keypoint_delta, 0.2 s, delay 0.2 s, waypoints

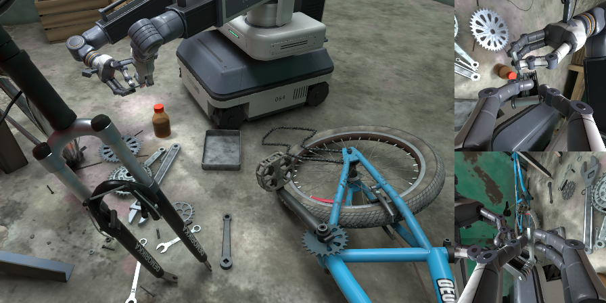R -318 535 931, 78 28 -56, -35 94 -2, 8, tips 0 -12 146, 12 13 146, -12 13 146. L -276 486 933, -31 71 63, -33 -70 63, 21, tips 0 21 145, 12 -3 140, -12 -31 147. Camera 821, 0 66 75, 100 0 0

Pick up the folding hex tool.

R500500499498507501503492501t500520491i500486495m500486495 L500500499505510491494489511t500478491i500501500m500536485
